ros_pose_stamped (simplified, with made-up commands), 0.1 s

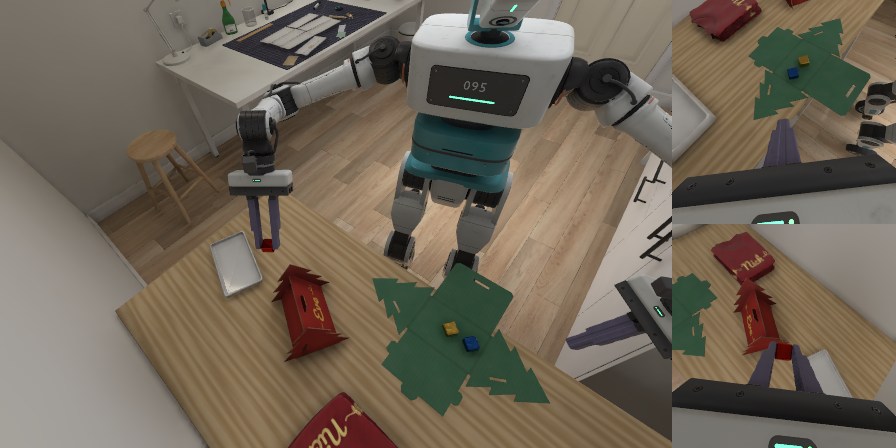R 587 -334 191, 50 18 -85, 34 -94 0, 29. L 520 328 103, 25 -47 -85, -88 -47 1, 0. Base. Camera 879 31 775, -54 -32 -78, -42 90 -9
right_pose: {position: {x: 0.5867, y: -0.3345, z: 0.1912}, orientation: {x: -0.947, y: -0.165, z: -0.273, w: 0.047}}
right_gripper: {position: 0.0291}
left_pose: {position: {x: 0.5202, y: 0.3278, z: 0.1029}, orientation: {x: 0.826, y: -0.492, z: 0.236, w: 0.144}}
left_gripper: {position: 0.0000}
base: {forward: 0.0000, left: 0.0000, turn_left: 0.000}

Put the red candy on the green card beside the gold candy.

right_pose: {position: {x: 0.5799, y: -0.2821, z: 0.1960}, orientation: {x: -0.944, y: -0.177, z: -0.274, w: 0.052}}
right_gripper: {position: 0.0242}
left_pose: {position: {x: 0.5201, y: 0.3275, z: 0.1030}, orientation: {x: 0.825, y: -0.492, z: 0.236, w: 0.144}}
